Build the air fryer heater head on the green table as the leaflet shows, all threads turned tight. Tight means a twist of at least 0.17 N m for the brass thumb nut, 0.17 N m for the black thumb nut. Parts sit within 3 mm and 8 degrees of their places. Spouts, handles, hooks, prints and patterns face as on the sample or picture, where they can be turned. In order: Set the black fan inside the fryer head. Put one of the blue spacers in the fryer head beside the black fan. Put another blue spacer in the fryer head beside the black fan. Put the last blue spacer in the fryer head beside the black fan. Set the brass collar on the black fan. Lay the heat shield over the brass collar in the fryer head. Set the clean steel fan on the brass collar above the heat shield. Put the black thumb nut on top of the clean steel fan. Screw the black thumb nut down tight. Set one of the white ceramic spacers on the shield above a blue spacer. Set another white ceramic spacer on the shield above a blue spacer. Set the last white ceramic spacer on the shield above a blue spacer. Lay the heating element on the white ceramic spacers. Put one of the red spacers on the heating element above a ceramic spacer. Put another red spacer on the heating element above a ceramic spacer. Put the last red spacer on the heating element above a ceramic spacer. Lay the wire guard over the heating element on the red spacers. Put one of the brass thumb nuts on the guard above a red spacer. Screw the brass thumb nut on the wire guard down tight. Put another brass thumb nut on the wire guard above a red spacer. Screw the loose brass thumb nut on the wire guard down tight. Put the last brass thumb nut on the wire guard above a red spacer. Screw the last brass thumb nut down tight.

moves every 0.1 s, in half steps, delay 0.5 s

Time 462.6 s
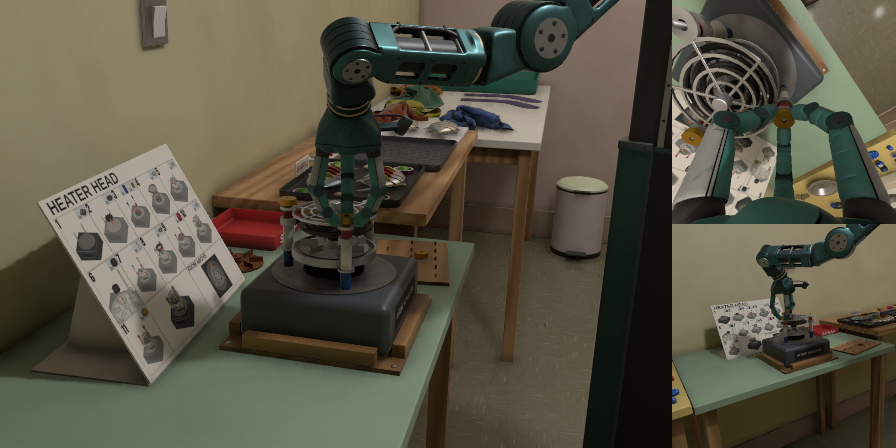C518 R505583510500600500489500401020t500481653i516509652m484509653e567521516

Rm509494495
R500500500500500500500m510493495
Rt500507497i493496497m508494496
R500500498500498500500t500503499i497498499m503498499
R500498500500496500500t500499500i501500500m499500500
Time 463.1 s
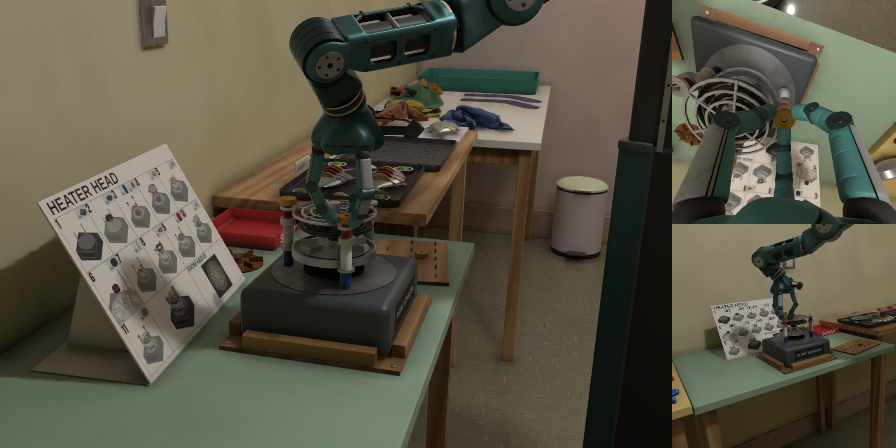C518 R505583510501600500449500414020t500481653i516509652m484509653e556506515

R502498500500486500500t500499500m499501500
R500500500500474500500t500498500i501501500m498501500
R500502498500444500500t500498500i502501500m498501500
R500500498500412500500t500496500i504502500m496502500
R502500500500394500500t500496499i504503499m496503499
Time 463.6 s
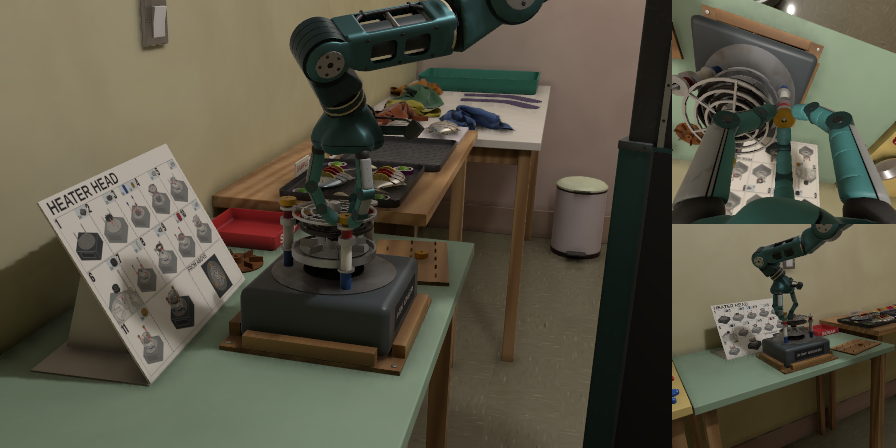C518 R505583510500600500450500413021t500480653i517510653m484509653e556506515

R502500502500388500500
R502500502500386502500i501501500
R502500502500386502500
R500500502500388500500
R500500500500388500500
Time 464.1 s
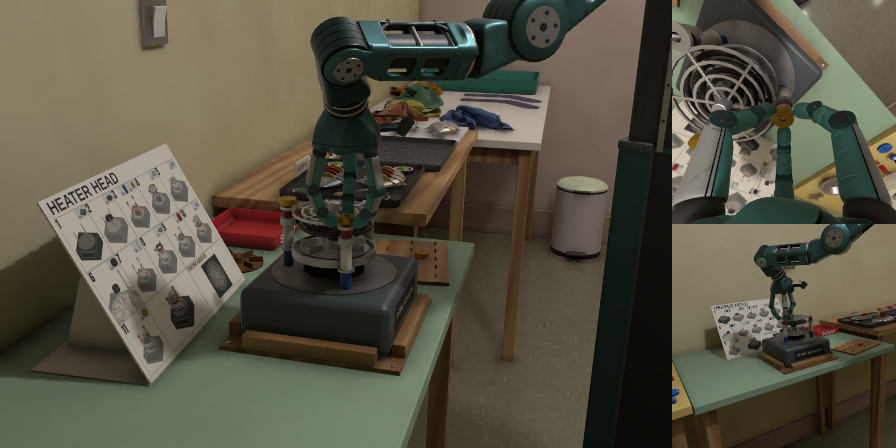C518 R505583510501600500497500400029t500477653i520511653m480511653e564518516

R500500500498388500500m501500500
R500500502498392500500
R498498502500426502500
R498498502500468502500
hold
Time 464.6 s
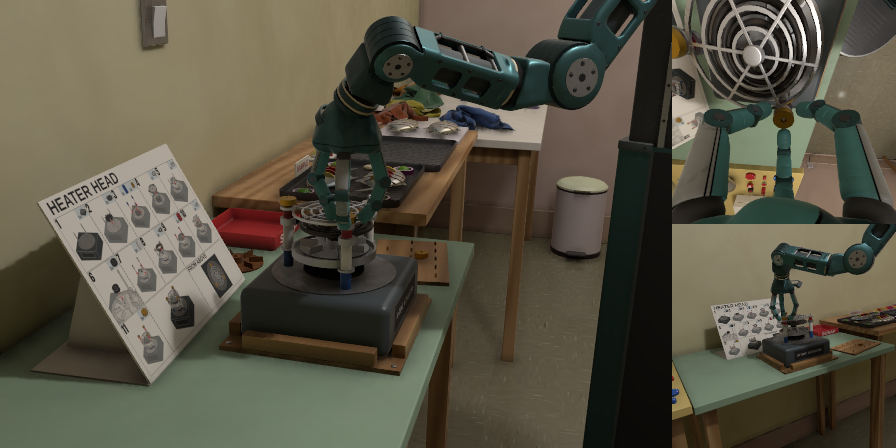C518 R505583510501600500584499446034t500474652i522513653m478513652e580534522

hold
Rt500501500i498499500m501499500
R502500500500504500500t500505500i495497500m504498500
R502500500500506500500
R500500500500506500500t500505500i495497500m504498500
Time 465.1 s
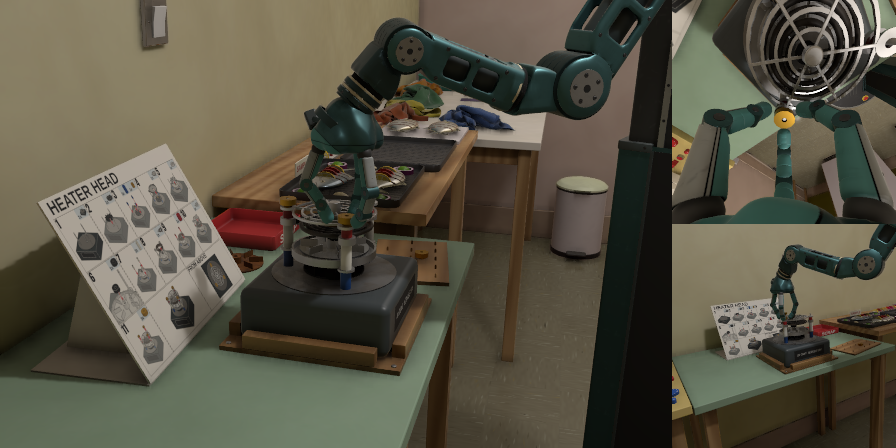C518 R505582510500600500600500508034t500474652i522513653m478513652e585539528

R500500500500508500500t500505500i495497500m504497500
R500500498500516500500t500505500i499500499m504498500
R502502498500552498500t500501499i497498498m502499499
R502502498500590498500t500504498i492495496m506497497
R500502498500612500500t500507496i488493494m510495495
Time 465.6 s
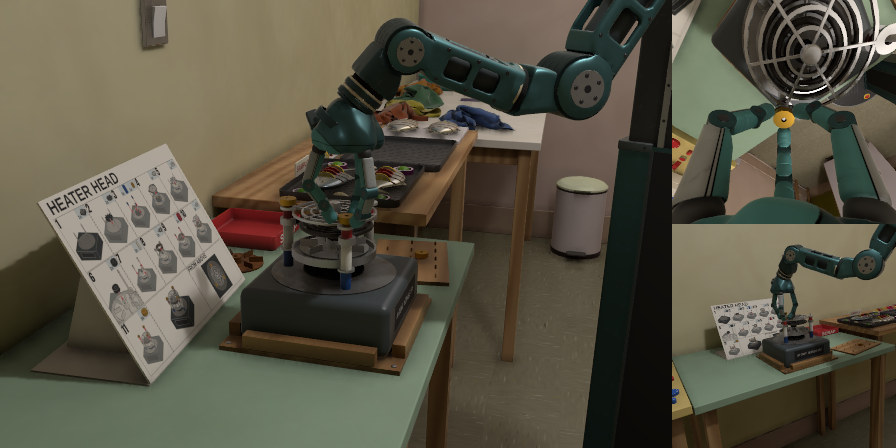C518 R505582510500600500600500505026t500479652i518510653m481511652e585539528

R500500498502616500500t500510495i486492493m512493493
R500500498502616500500m511493494
R498500498502614500500
R498498498502614500500i488493494
R498498500500614500500t500509496
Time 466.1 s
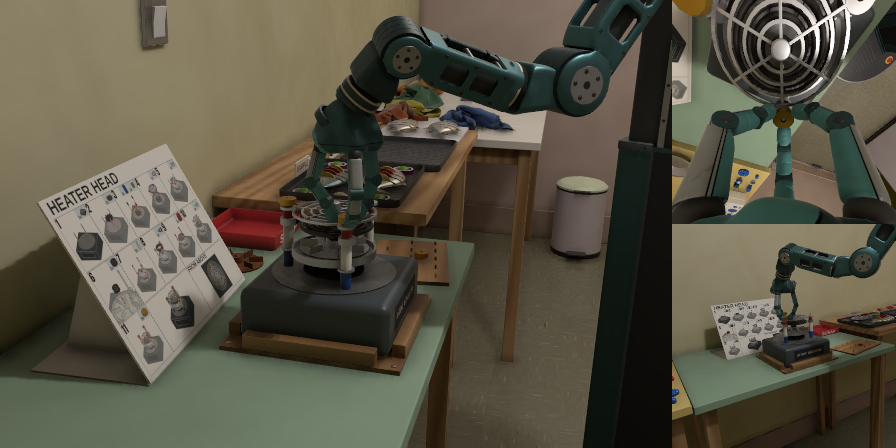C518 R506583510501600499591499459021t500481652i516509652m484510652e583537525

R498498500500606498500
R498498500500598498500
R500498500502574498500
R500498502500538500500
R500498502500510500500t500508497i490493495m509495496
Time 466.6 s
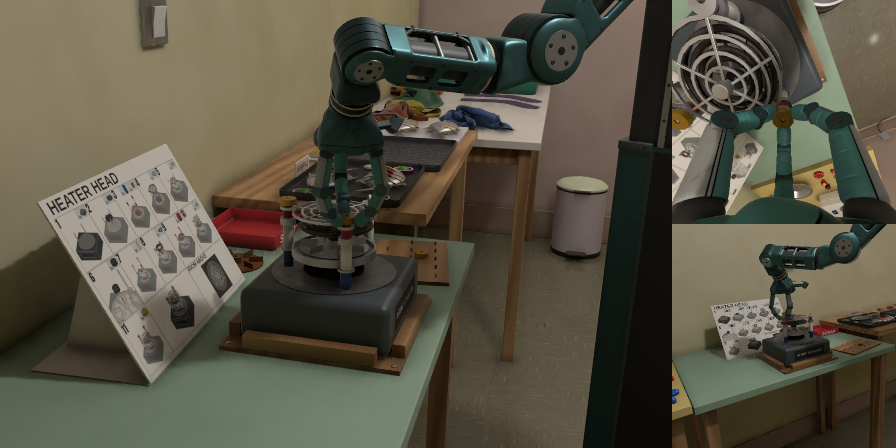C518 R505583510500600500511500401020t500481652i516509652m484509652e570525517

Rt500506498i492494496m507496497
Rt500507497i490493495m508495496
Ri492494496m507495496
Ri492494496
Rt500505498i494495497m505496497
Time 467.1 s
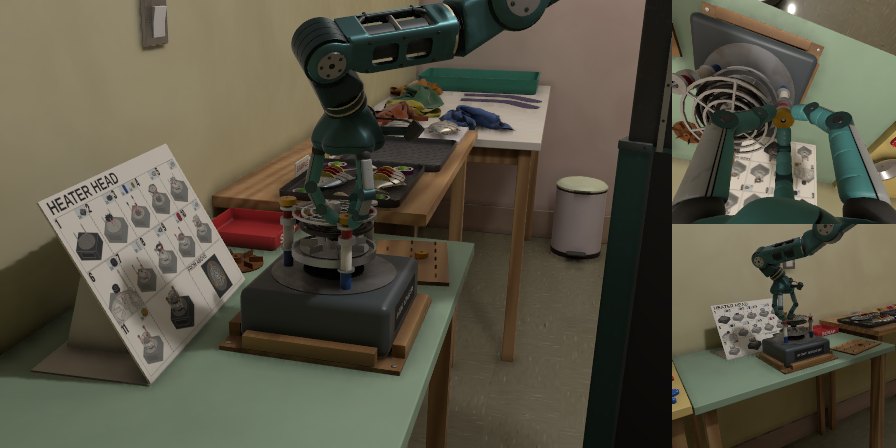C518 R505583510500600500451500413020t500481652i516509652m484509652e557508515

R500498500500498500500t500502499i498498499m502499499
R500498500500494500500t500499500i501500500m499500500
R500500500500484500500t500498500
R500500500500470500500t500498500i501501500m498501500
R500500500498438500500t500498500i502501500m498501500
R500500500498408500500t500497500i503502499m497502500
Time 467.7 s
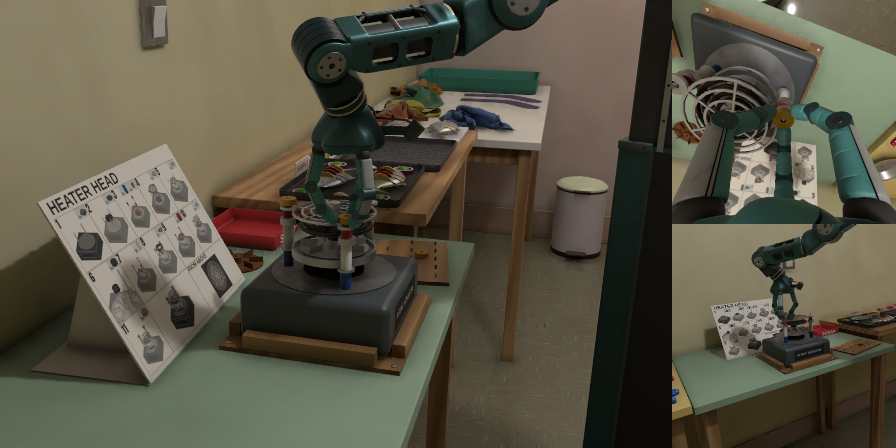C518 R505583510500600500451500413021t500481652i516509652m484509652e557508515

R502500500500392500500t500497500
R502500500502388500500t500498500i503502500m498501500
R502500500500388502500m498501500
R502500502500390502500
R502500502500390500500
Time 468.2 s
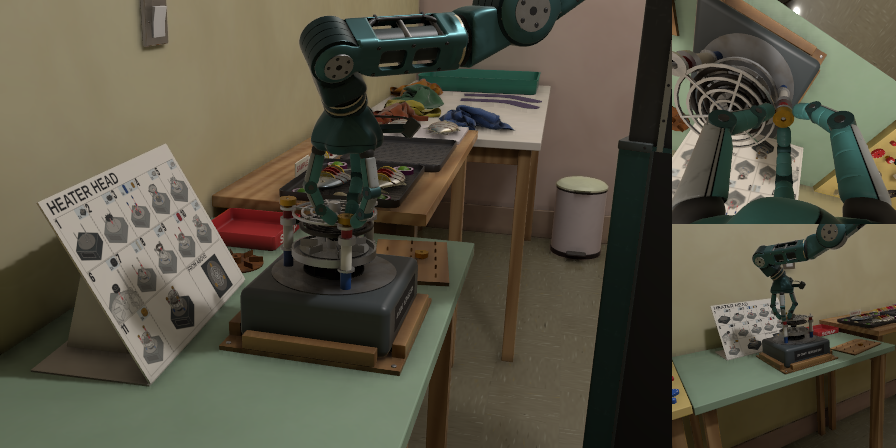C518 R505583510500600499475499403026t500478652i518511653m482511652e562515516

R500500502500388500500
R500500502500388500500
R500500502498396502500
R498500502498434502500
hold
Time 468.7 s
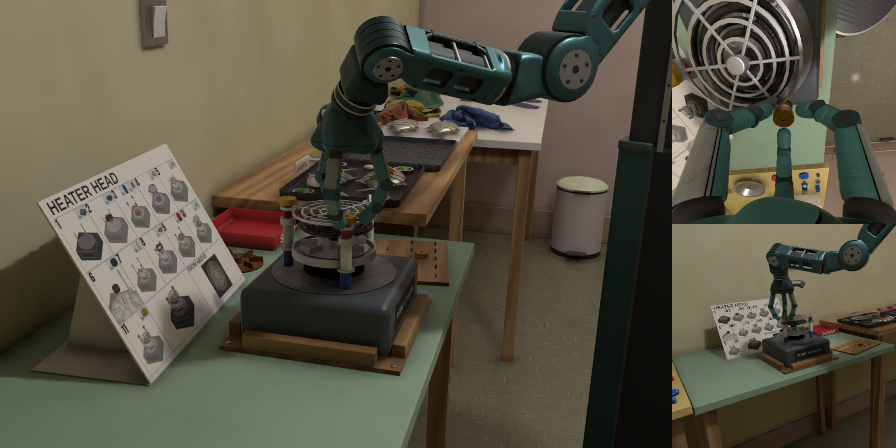C518 R505583510500600500568499426033t500475652i522513653m479512652e578533521

R500500500500496500500
hold
hold
R502500500500502500500t500502500i497498500m502499500
R502500500500504500500t500504500i495497500m504498500
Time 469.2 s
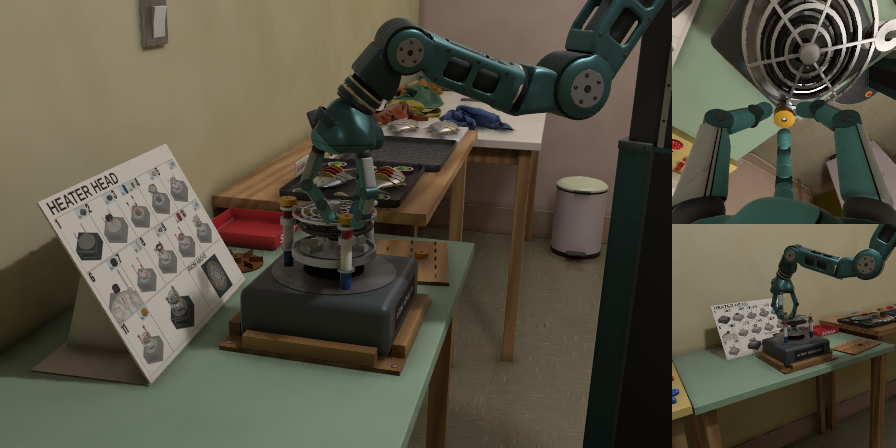C518 R505583510500600500600500506033t500475652i522513653m478513652e585539528

R500500500500506500500t500504500
R500500500500506498500t500504500i495497500m504498500
R500500500502508500500t500504500i495497500m504498500
R500500500502518500500t500504500i499500500m504498500
R502500500500552500500t500502499i496498498m503498498
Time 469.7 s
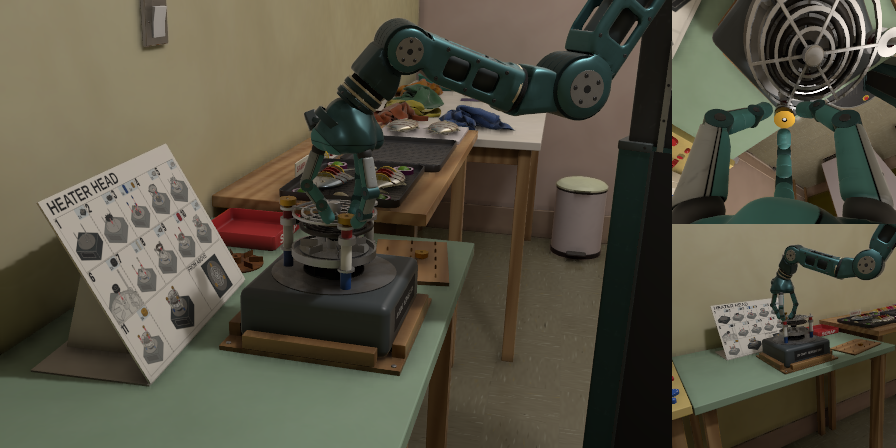C518 R505583510500600500600500507033t500476652i522512653m479512652e585539528

R502502500500590498500t500505497i491495495m508496496
R500502500500610500500t500509495i487492492m512493493
R500500498502614500500i488493494
R500500498502614500500t500509496
R500498498500616500500
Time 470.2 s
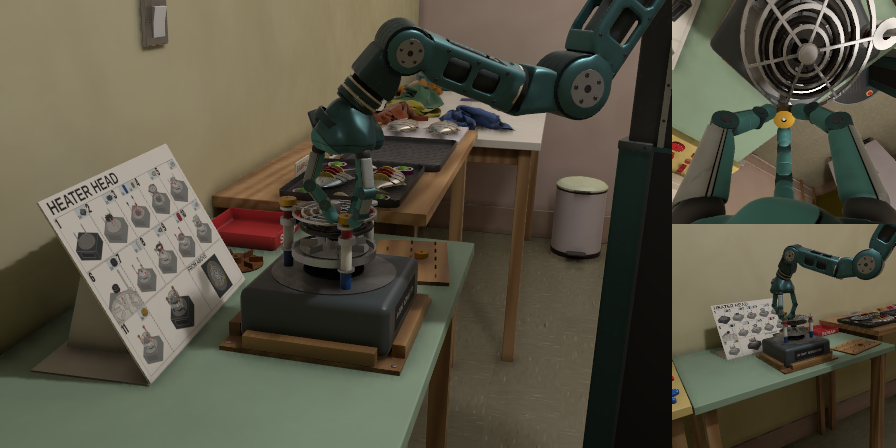C518 R505582510500600500600500498023t500481653i517510653m482510653e585539528

R500498500500616500500
R500498500500612500500
R500498500502602500500
R498498500502594500500
R500498500500574500500
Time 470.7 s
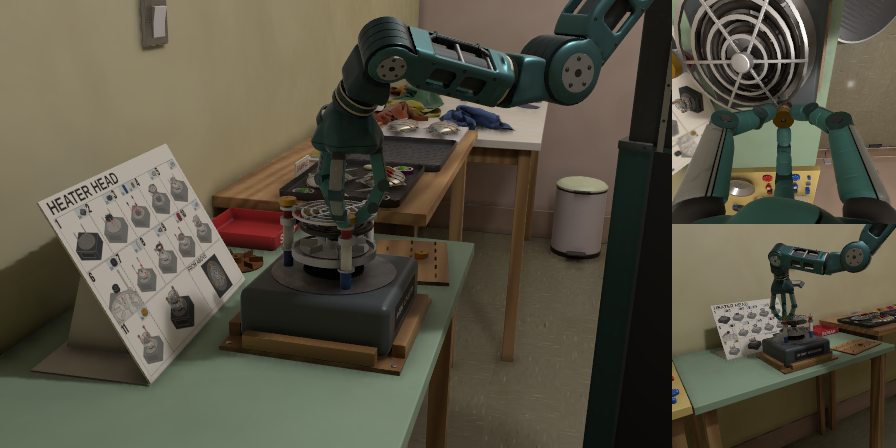C518 R505583510501600500559499419020t500481652i515509652m484510652e576531520

R500498502500538500500
hold
hold
Rt500507497i490494495m508495496
R500500500500494500500t500503499i496498499m503498499
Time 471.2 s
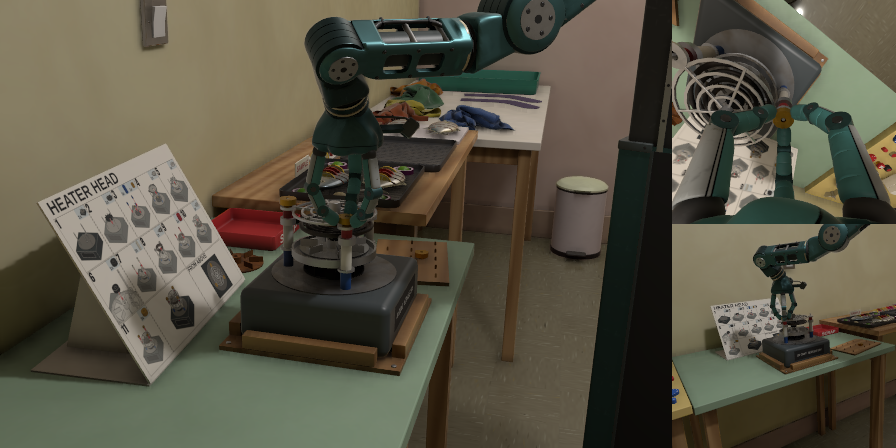C518 R505583510500600500466500406020t500481652i515509652m484509652e560513515

R500500500500484500500t500499500i501500500m499500500
R500500500500470500500t500499500i501501500
R502502500498438500500t500498500i501501500m498501500
R502502500498406500500t500498500i502501500m498501500
R502502500500392500500t500497500i503502500m497502500
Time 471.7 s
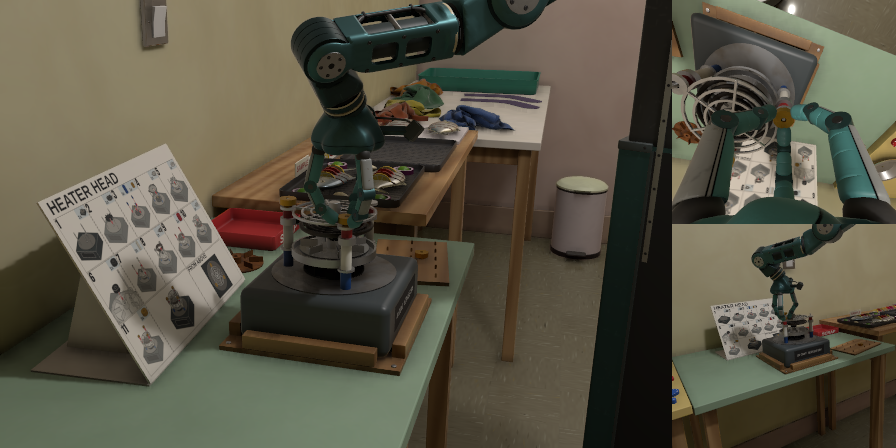C518 R505583510500600500451500413020t500481652i516509652m483510652e557507515

R502500500502390502500m498501500
R502500502500388502500
R502500502500388500500i502501500m499501500
R500500502500388500500t500499500
R500500502500388500500
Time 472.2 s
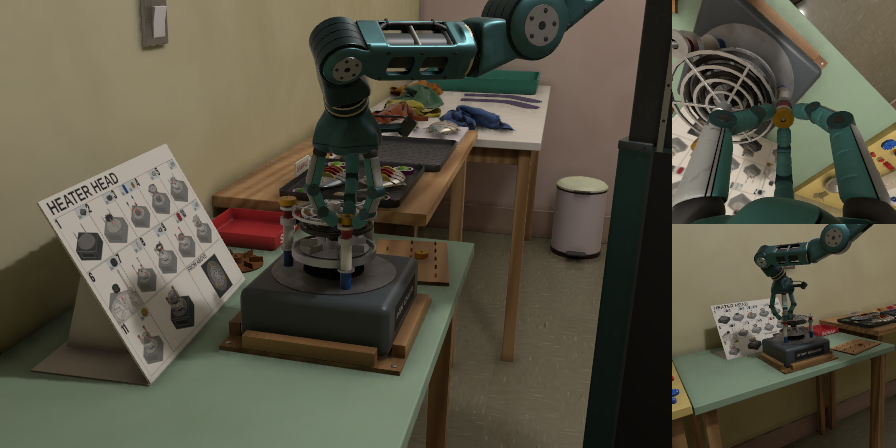C518 R505583510501600499493499400026t500478652i518510653m482511652e565520516

R500500502500388500500
R500500500498396502500
R500500502498434502500
hold
R500500500500496500500
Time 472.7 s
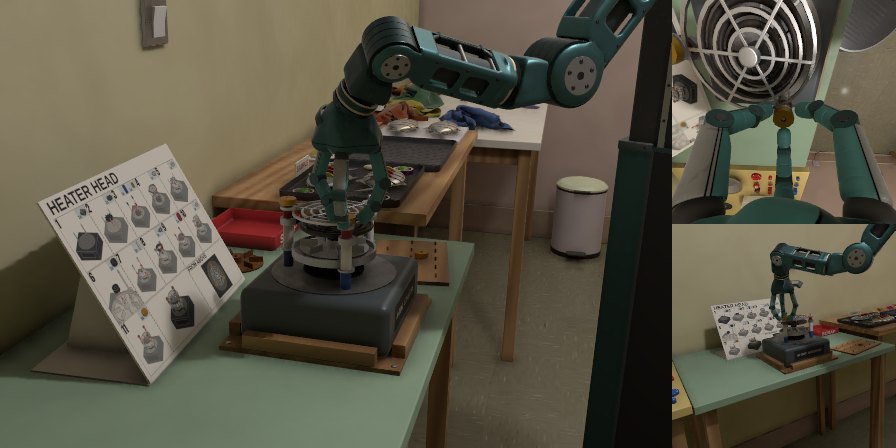C518 R505583510501600500581499442031t500476652i521512653m479512652e580535522

hold
hold
R500500500500504500500t500502500i497498499m501499500
R500500500500506500500t500505500i495497499m503498500
R500500500500506500500
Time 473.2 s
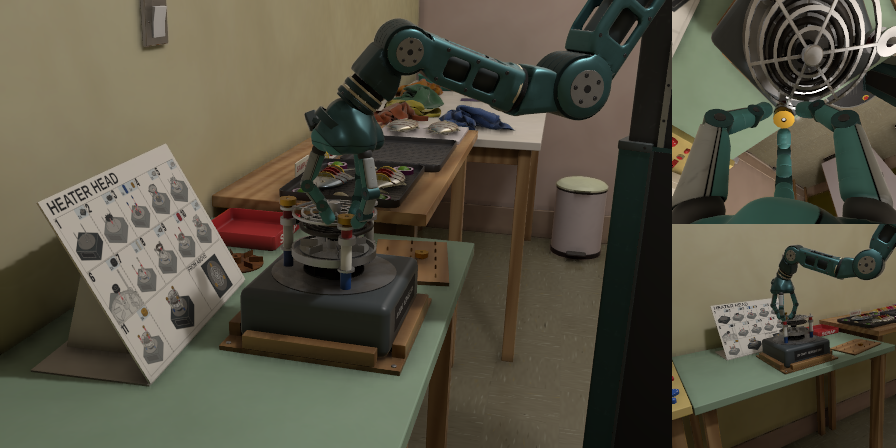C518 R505583510500600500600500508032t500475652i521512653m479512652e585539528

R500500500500506500500t500505500i496498500m503498500
R500500500500506500500t500505500i499499500m503498500
R502500500500516500500t500499500i501500500m503498500
R502500500500552498500t500499500m504498501
R502502500502590498500t500504498i495497498m503498498
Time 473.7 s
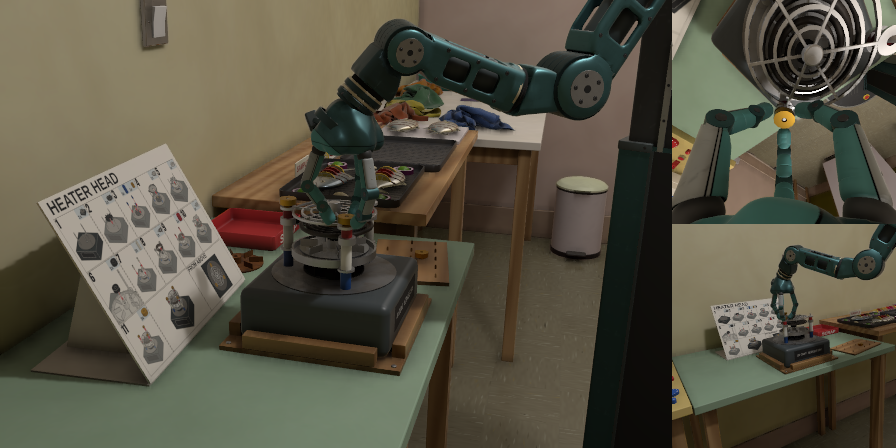C518 R505583510500600500600500506029t500477652i519511652m480512652e585539528

R500500500502610500500t500510496i490494496m506496496
R498500498502616500500t500512495i487492494m511494493
R498500498500616500500
R498498500500614502500
R498498500502614500500
